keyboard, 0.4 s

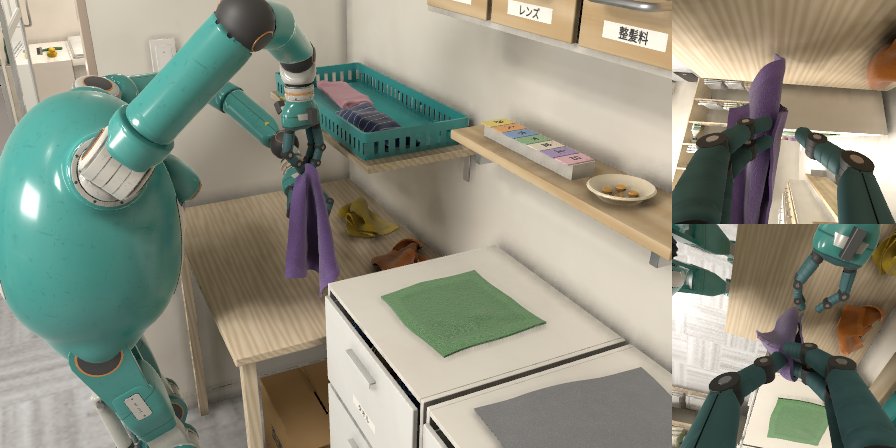R -83 536 1390, 1 100 -3, 74 1 67, 0, tips 0 -6 143, 12 6 145, -12 8 146. L -65 699 1465, 33 53 -78, 92 1 39, 24, tips 0 21 145, 12 -21 147, -12 -20 147. Base. Camera 868, -1 43 90, 100 3 0

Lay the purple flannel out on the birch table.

L> f2 s4
